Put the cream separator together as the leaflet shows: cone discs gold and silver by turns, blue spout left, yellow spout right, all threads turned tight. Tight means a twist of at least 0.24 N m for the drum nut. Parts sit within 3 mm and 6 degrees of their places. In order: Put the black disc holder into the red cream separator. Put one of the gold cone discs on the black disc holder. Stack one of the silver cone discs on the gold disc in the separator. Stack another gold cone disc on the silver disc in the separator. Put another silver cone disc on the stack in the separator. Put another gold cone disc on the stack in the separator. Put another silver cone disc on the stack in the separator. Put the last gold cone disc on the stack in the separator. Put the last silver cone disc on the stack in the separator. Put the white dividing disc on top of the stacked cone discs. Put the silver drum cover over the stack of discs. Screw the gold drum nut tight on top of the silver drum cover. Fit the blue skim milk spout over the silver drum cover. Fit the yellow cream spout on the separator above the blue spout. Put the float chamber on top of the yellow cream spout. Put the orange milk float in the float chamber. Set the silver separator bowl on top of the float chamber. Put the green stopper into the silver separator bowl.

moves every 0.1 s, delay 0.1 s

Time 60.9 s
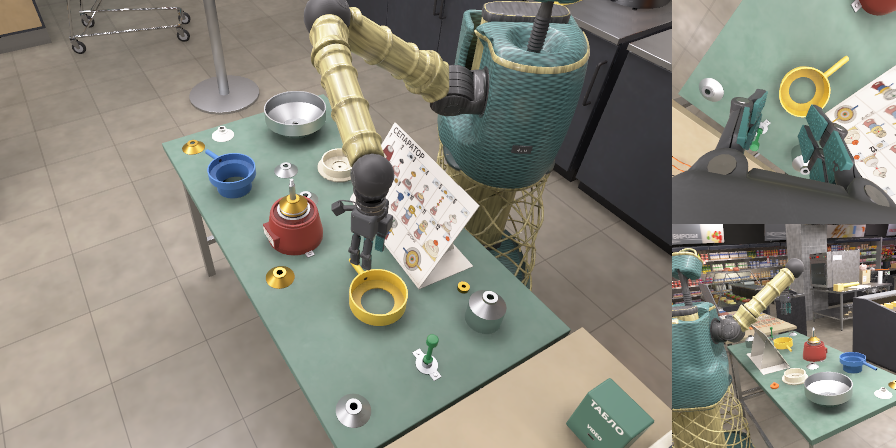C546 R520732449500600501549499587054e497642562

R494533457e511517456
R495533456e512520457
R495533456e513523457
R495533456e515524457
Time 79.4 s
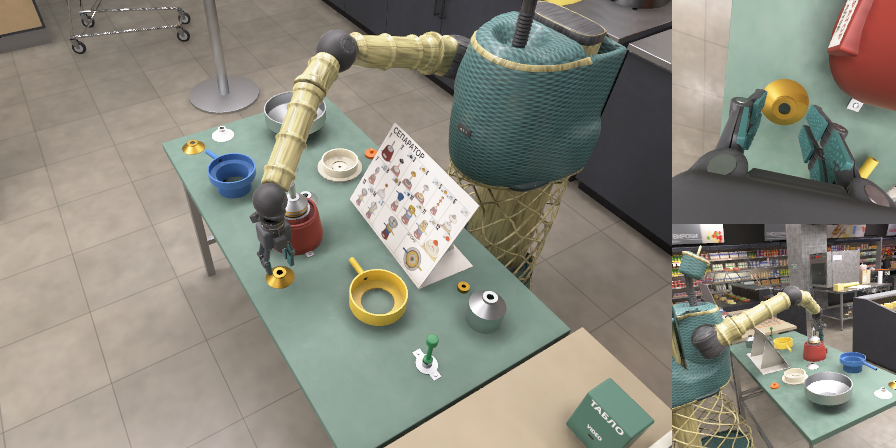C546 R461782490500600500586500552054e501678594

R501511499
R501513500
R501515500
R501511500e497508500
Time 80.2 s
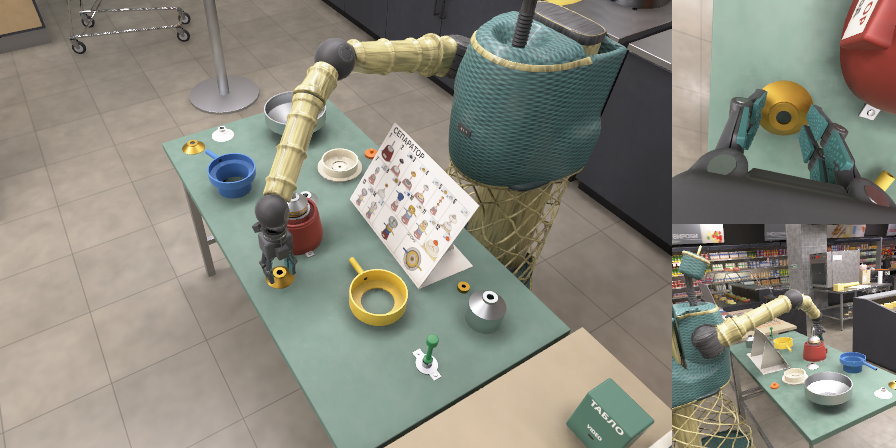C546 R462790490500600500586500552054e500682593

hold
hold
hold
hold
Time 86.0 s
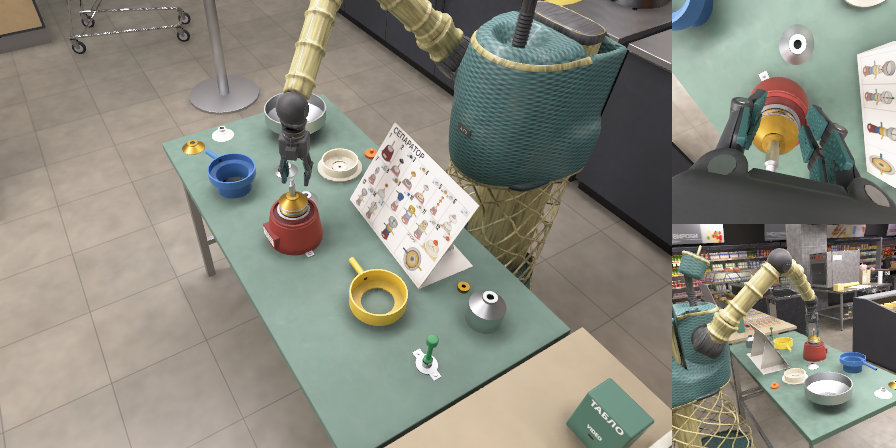C546 R473753552499600501599501484054e510628646

R507531541500500499500
R507535537
R505540530e490510508
R504541522500500500500
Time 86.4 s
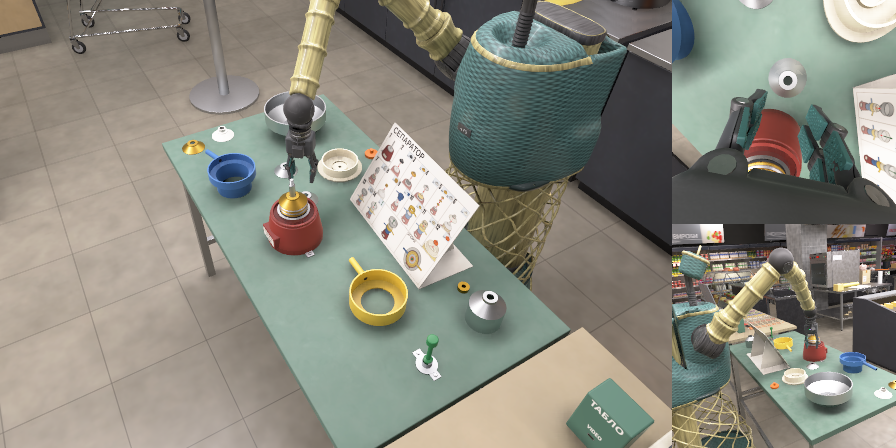C546 R476767570500600500599500484054e507630653

R502534512
R501522504
R501512500
R500505500
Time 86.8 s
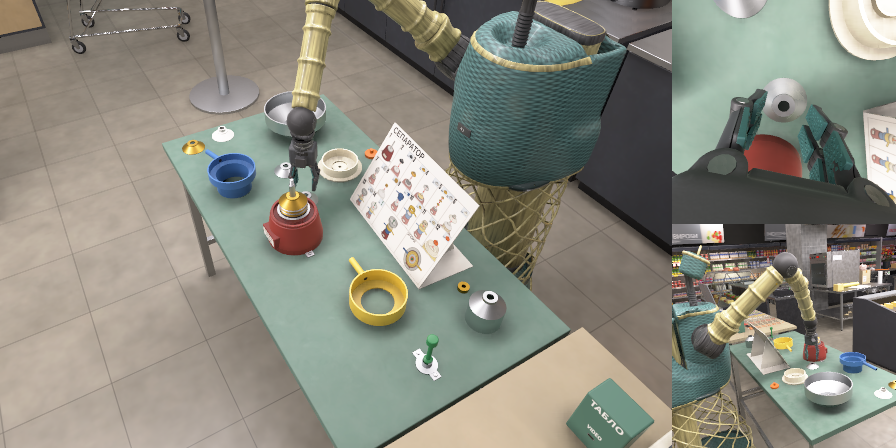C546 R476780574500600500599500484054e504634650

hold
hold
R501500500
hold
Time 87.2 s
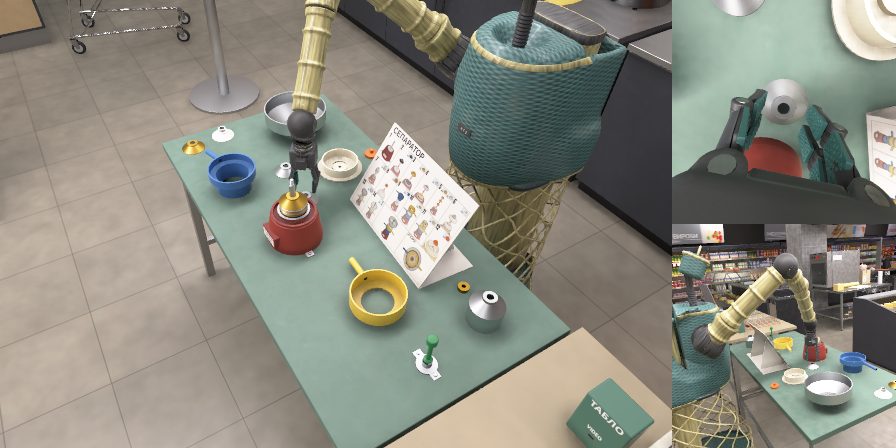C546 R476781574500600500599500484054e504634650

hold
R500504499
R500509498
R500512498
R500512498
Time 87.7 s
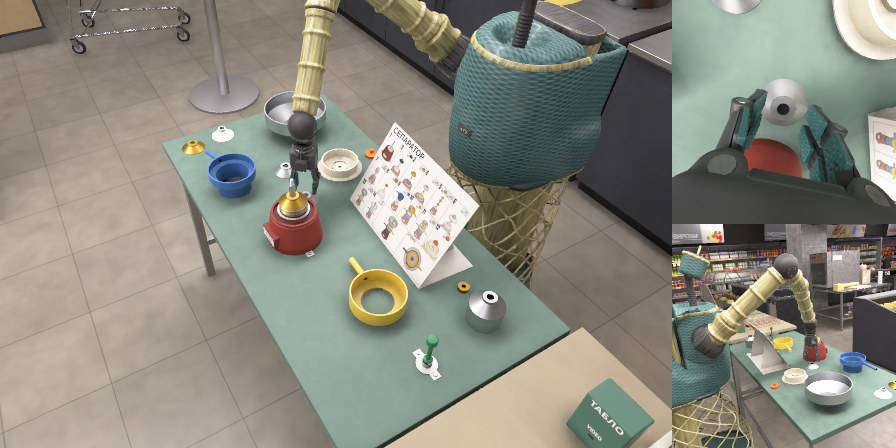C546 R476784574500600500599500484054e503636648

R500513499
R500514499
R500511500
R500505500
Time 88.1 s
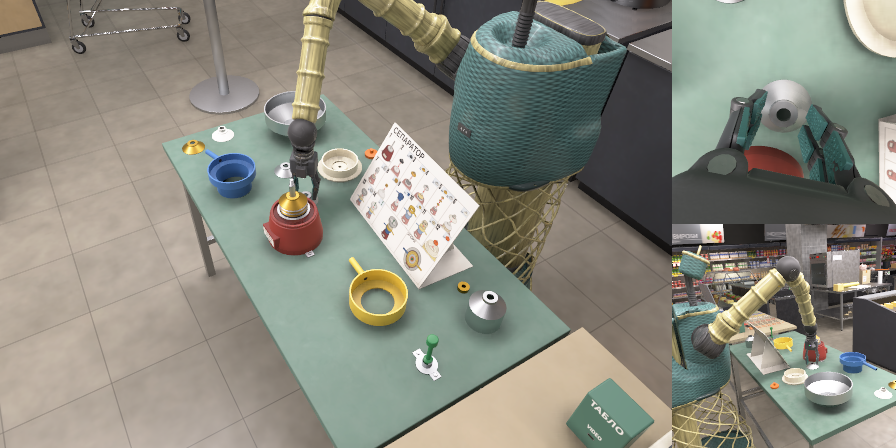C546 R476790573500600500599500484054e501639644

hold
hold
R500500500500500500474
hold
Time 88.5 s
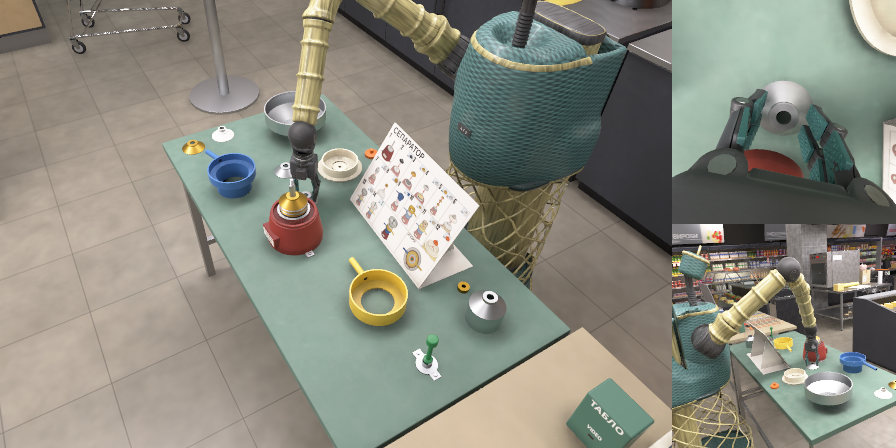C546 R476790574500600500599500484054e501639644

hold
hold
hold
hold
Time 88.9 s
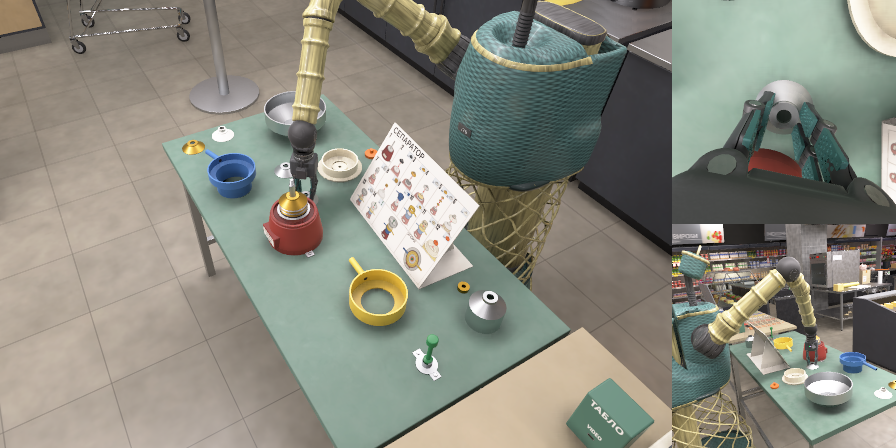C546 R476790574500600500599500484035e501638644

hold
hold
R500497499e499500505
R500487499
R500472499
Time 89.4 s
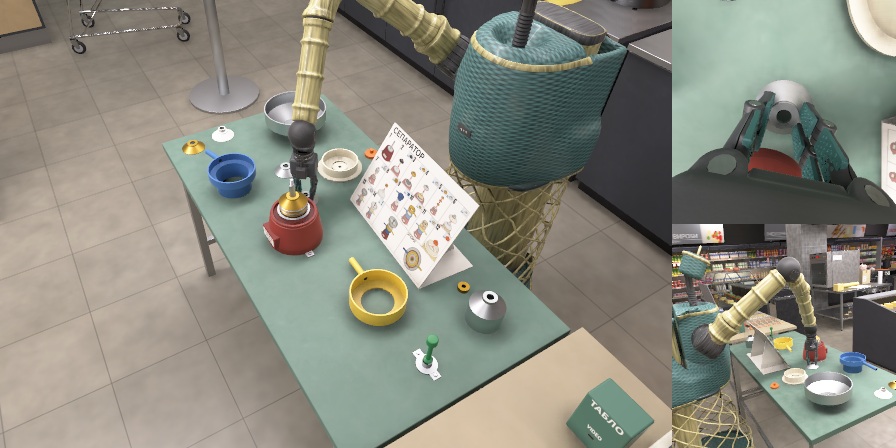C546 R476788573500600500599500484035e501638646

R501457499
R500449497
R499447495e514481524
R499447492
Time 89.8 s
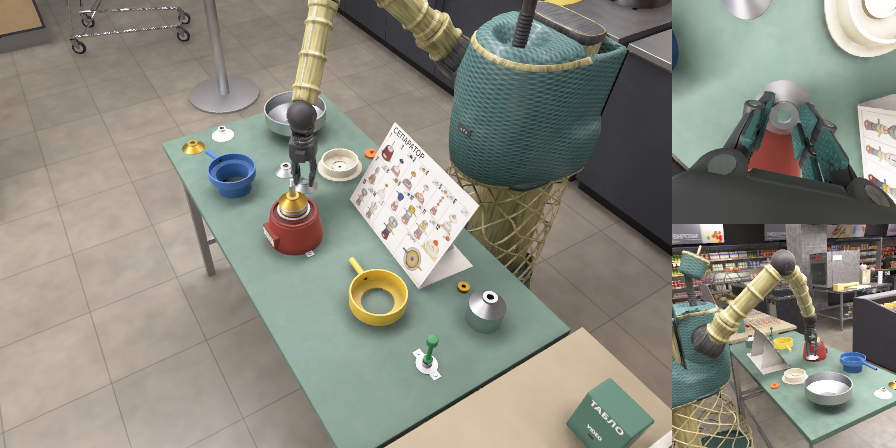C546 R476767572499600500599501484035e508629655

R498447490
R498448485
R498449480
R496454473e508493495
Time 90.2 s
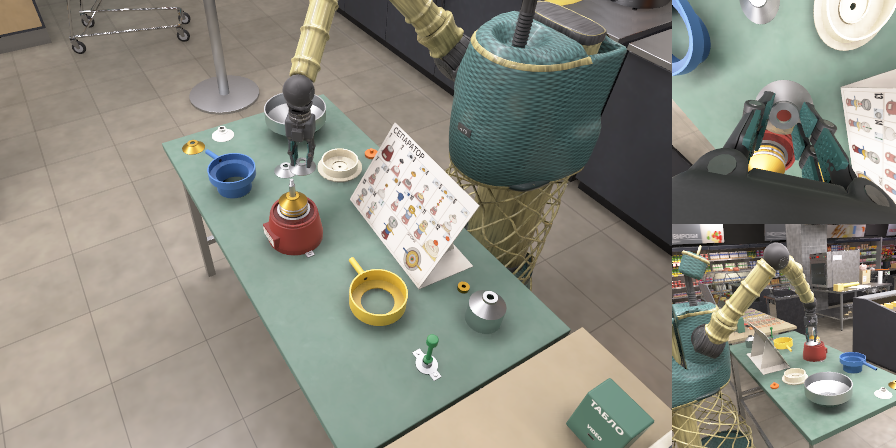C546 R475745566500600500599500484035e514622659

R495460466
R493468459
R493476453
R493484450
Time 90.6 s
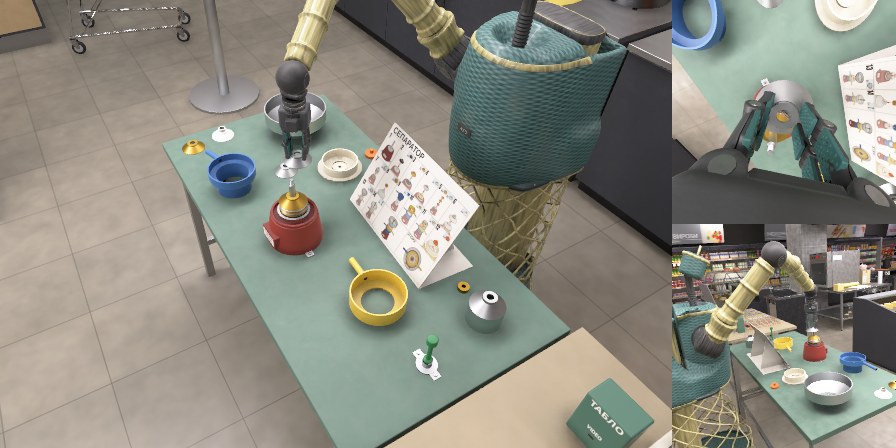C546 R473730549500600501599500484035e516622649

R493491451
R494500462
R497510479
R499512493
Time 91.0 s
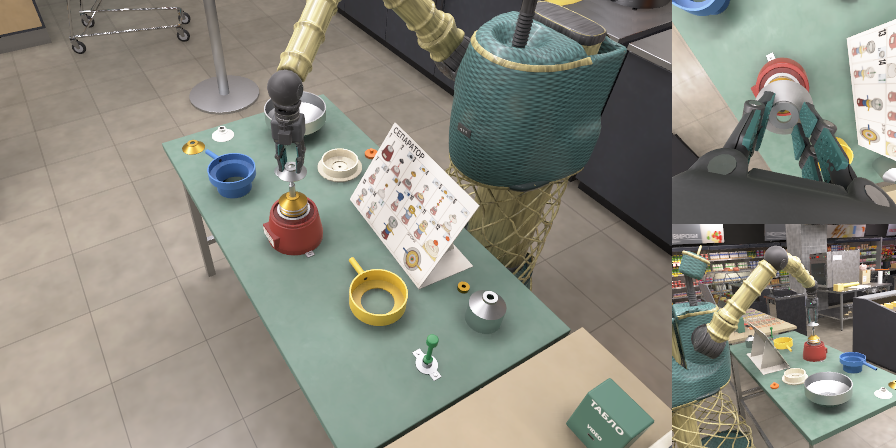C546 R470729533500600501599500484035e515626635

R500509499e494505501
Re496503502
hold
R500500500
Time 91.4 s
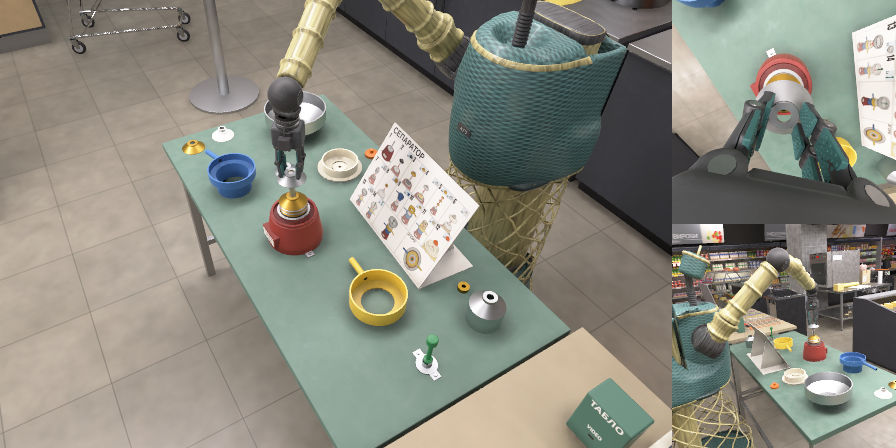C546 R470732533500600500599500484035e514627635

hold
hold
hold
R501508499
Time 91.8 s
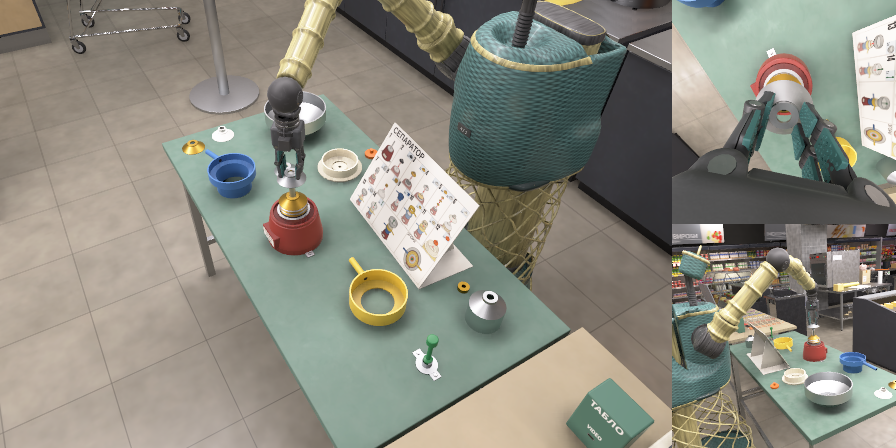C546 R470732533500600500599500484035e513627635

R501516499
R500524500
R500526500
R500527500
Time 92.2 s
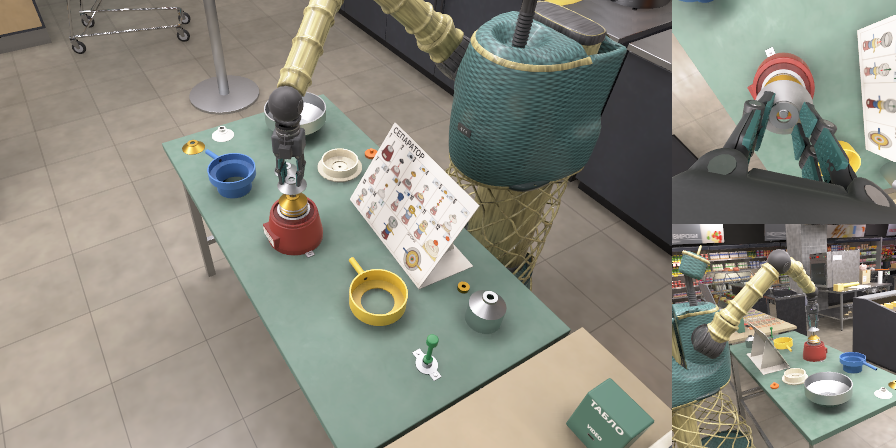C546 R470741533500600500599500484035e512630632

R500526500
R501523500
R501518500
R501510500
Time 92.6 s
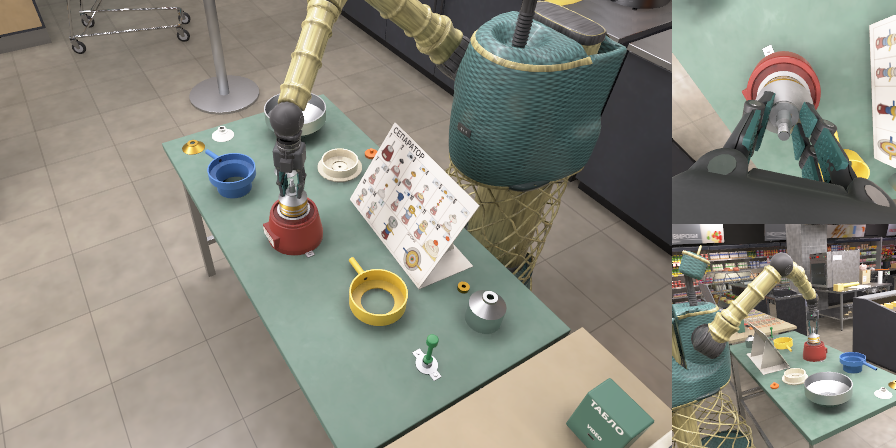C546 R470751533500600500599500484035e510633629

R500505500
hold
hold
R500500500
hold
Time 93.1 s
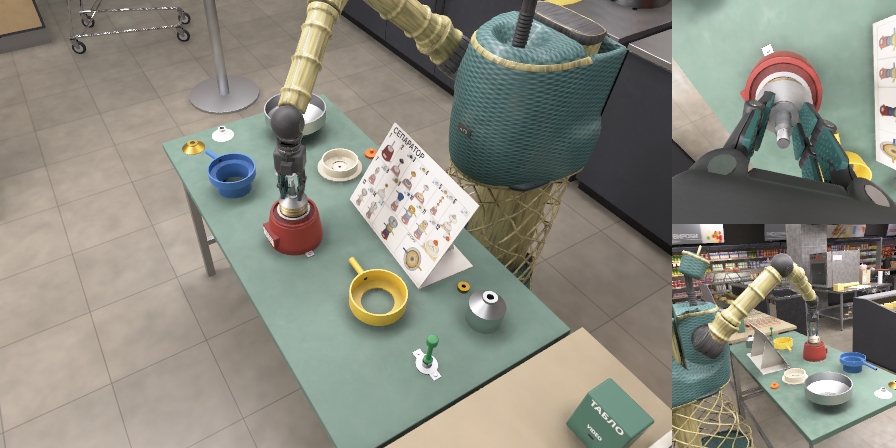C546 R470752533500600500599500484035e509634629

hold
hold
R500500500500500500519
hold
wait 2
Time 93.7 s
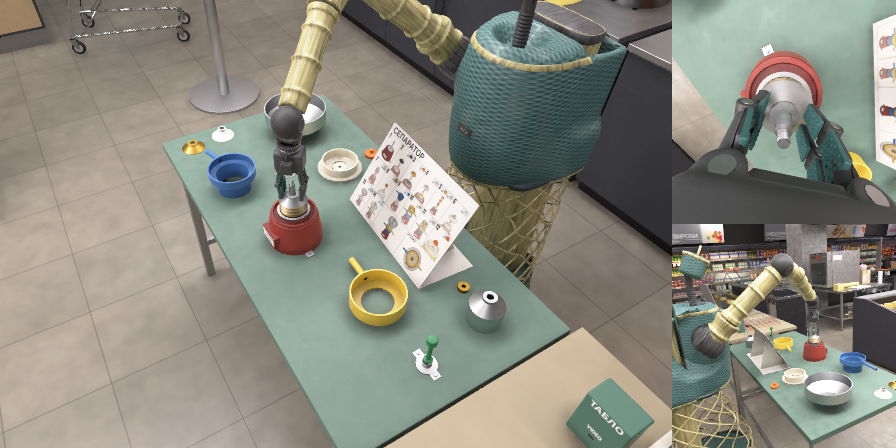C546 R470752533500600500599500484054e509634629

R500496499
R500488499
R499477501
R497464505
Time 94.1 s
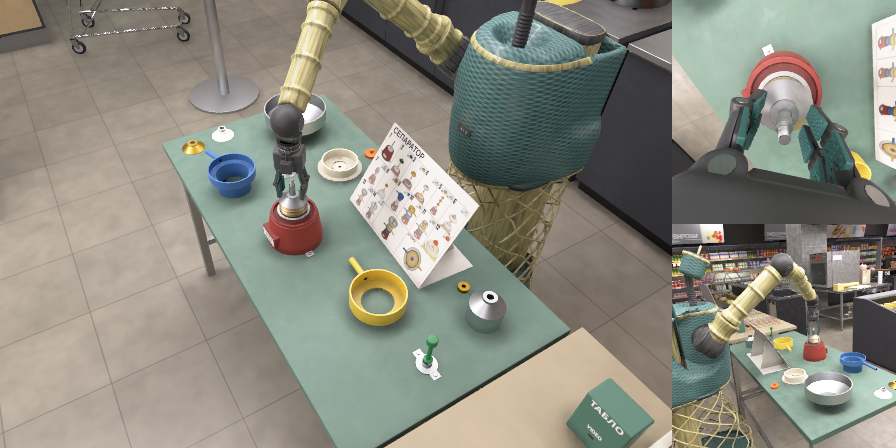C546 R470749533500600500599500484054e511632630

R491458512
R481463522
R472475530e494498531
R467489536
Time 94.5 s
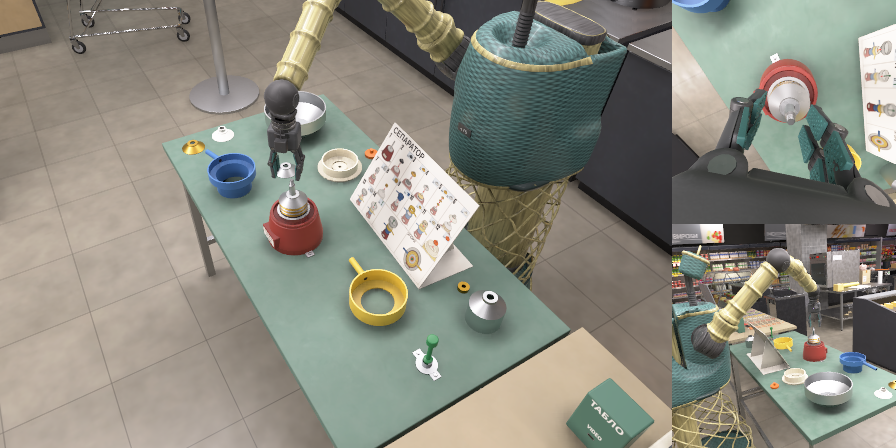C546 R464733540500600500599500484054e511627641

R465500538
R465507538
R466512537
R466516537e485514524
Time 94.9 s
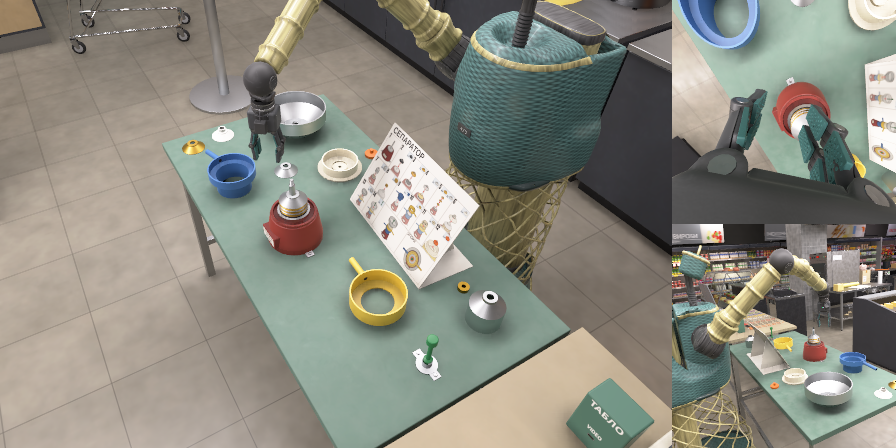C546 R449733556500600500599500484054e506631652

R467517537
R467518537
R467518537
R468517536
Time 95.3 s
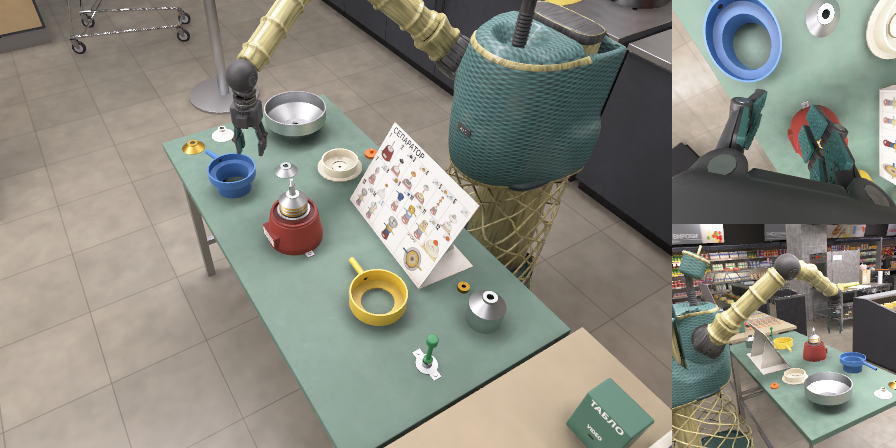C546 R434741572500600500599500484054e500637661

R467518537e487518520
R467518536
R467518536
R468518537
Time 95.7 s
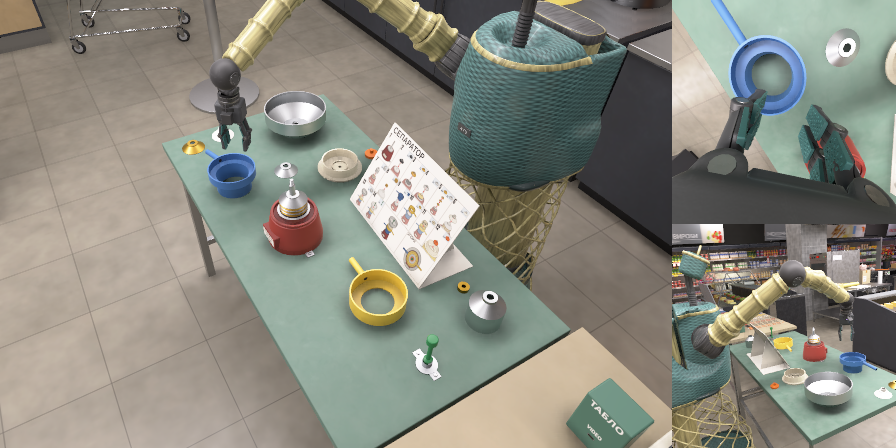C546 R419748587500600500599499484054e494645669

R468517537
R467517537e488522516
R467518536
R467518536
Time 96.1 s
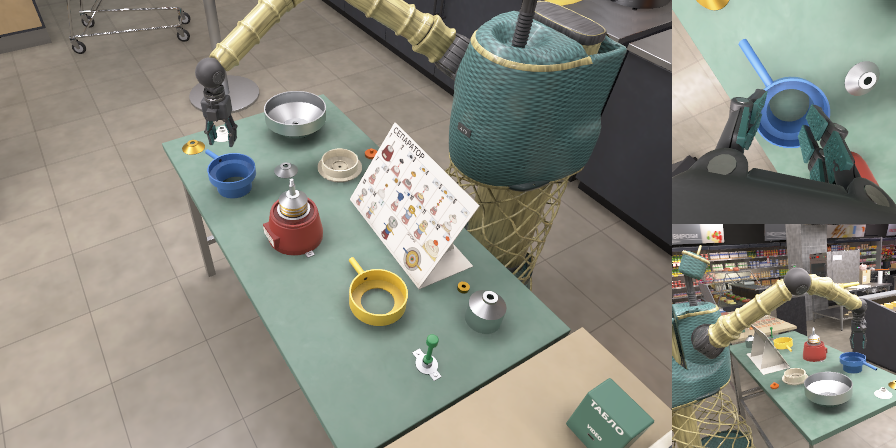C546 R405756603501600500599499484054e489655675

R467517536
R468517536
R467517537e489527510
R467518537
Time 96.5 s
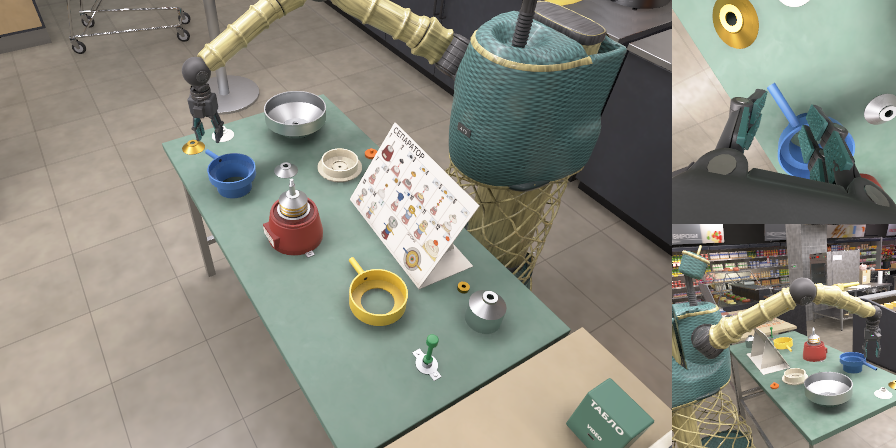C546 R390764619501600500599499485054e484665679

R467518537
R468517535
R469517535
R470518534
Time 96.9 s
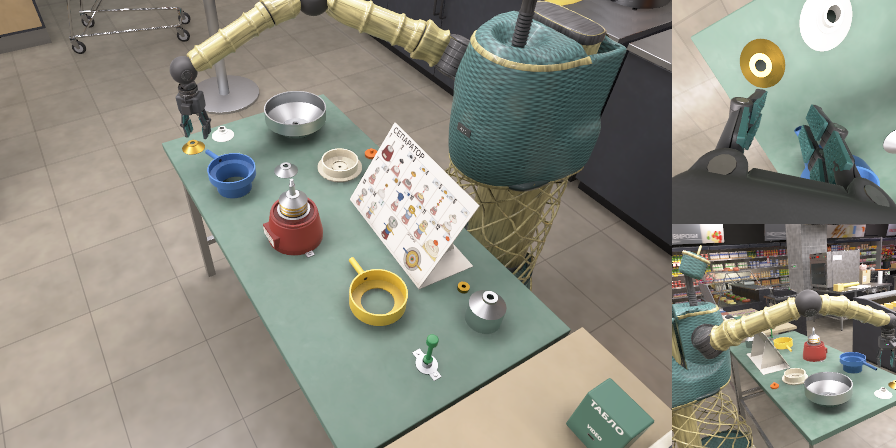C546 R376772634501600500599499485054e480678680

R475519528
R485517516
R494513505
R499506500
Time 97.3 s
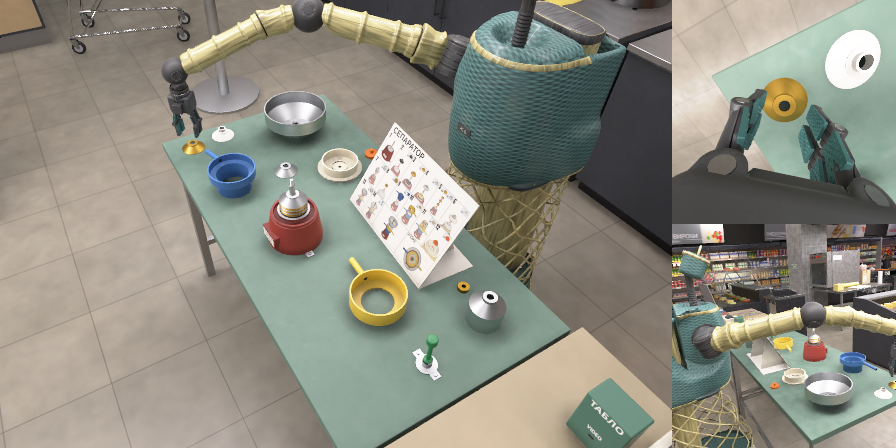C546 R366780645501600500599499485054e477689678

R500503499
hold
hold
hold
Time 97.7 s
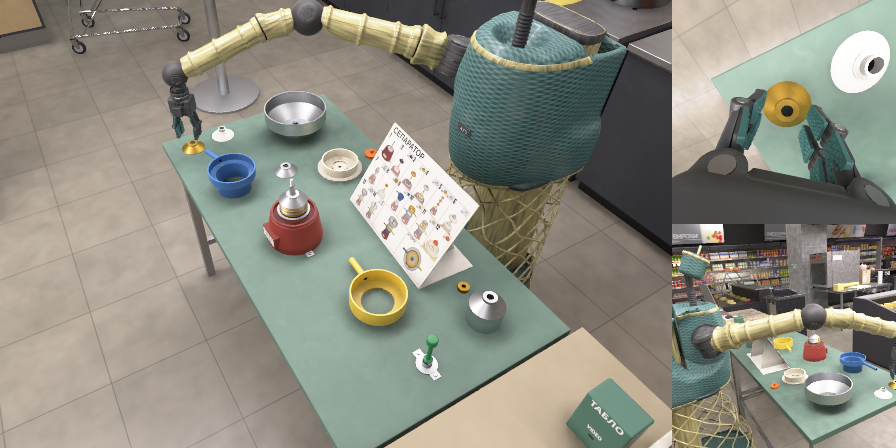C546 R366781645500600500599500484054e477689678

hold
hold
R501499499
hold
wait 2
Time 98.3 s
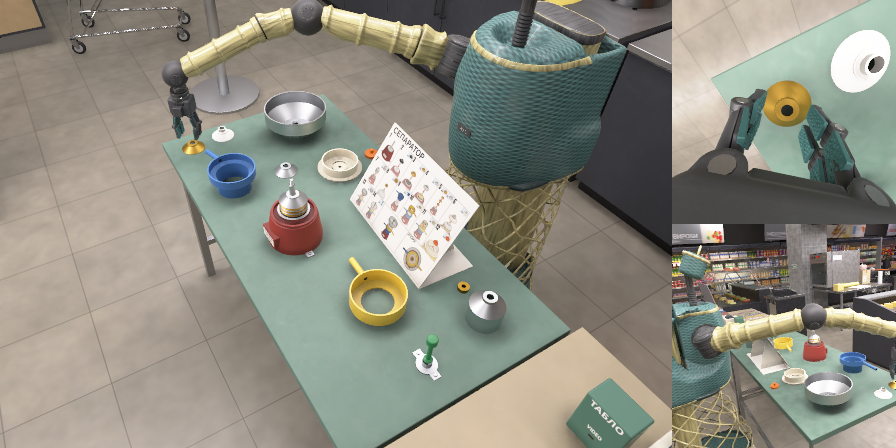C546 R366781644500600500599500484054e477689678

R502503498
R503508497
R504510497
R504510497
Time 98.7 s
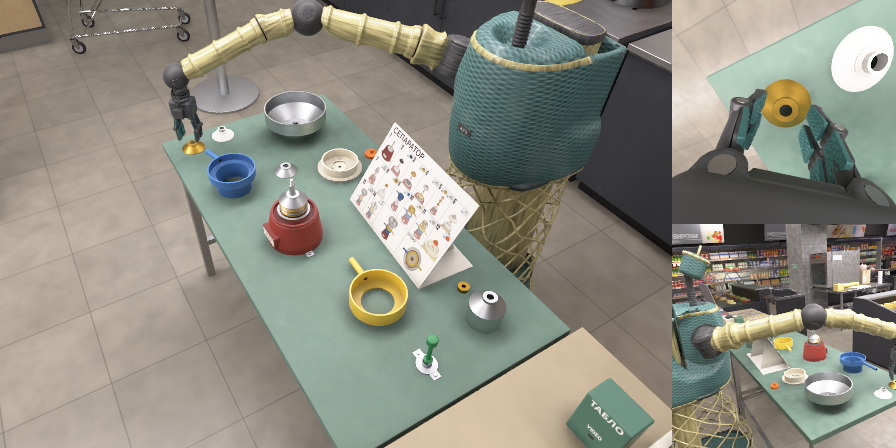C546 R367784644500600500599500484054e476689678

R502511498
R501513499
R501510499
R501505499
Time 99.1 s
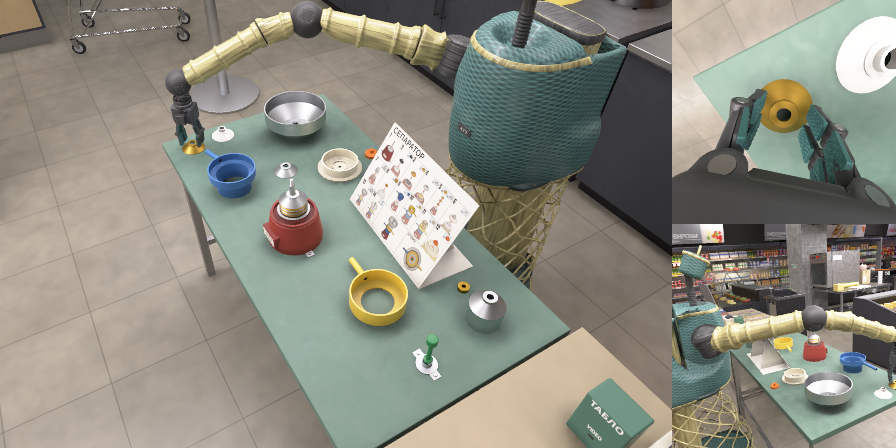C546 R368790643500600500599500484054e476692677

hold
hold
R500500500500500500474
hold
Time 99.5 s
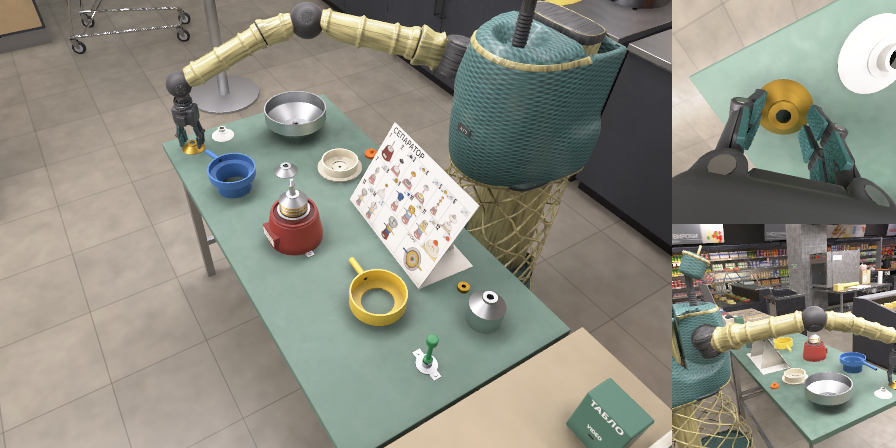C546 R368790643500600500599500484050e476692677

hold
hold
hold
hold
R500500500500500500492
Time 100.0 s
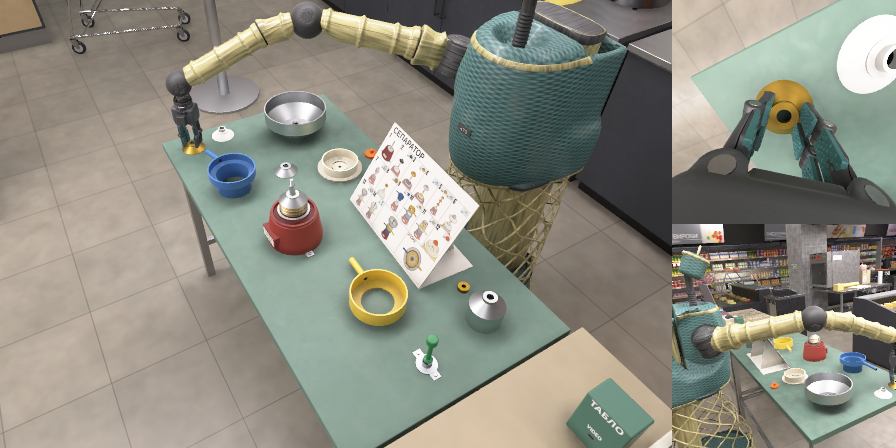C546 R368789643500600500599500484035e476692677

R501492499e501497505
R502480498
R508465492
R515456484
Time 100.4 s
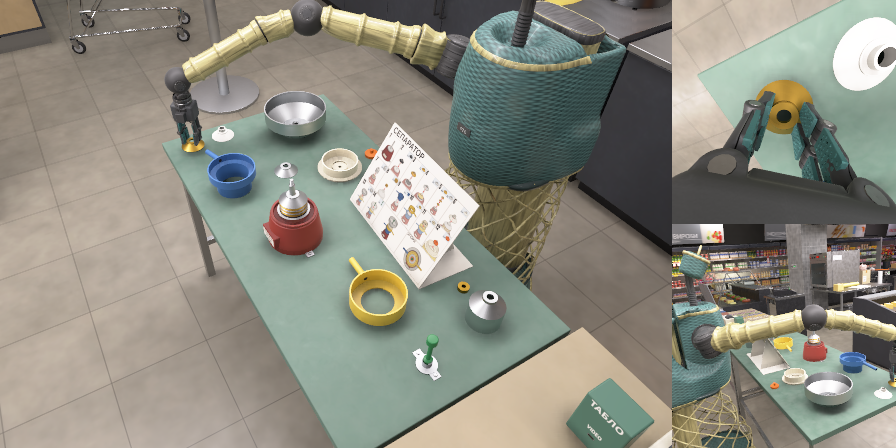C546 R369782642500600500599500484035e477686679

R522458475
R528465469
R532474465
R535478461e511471499
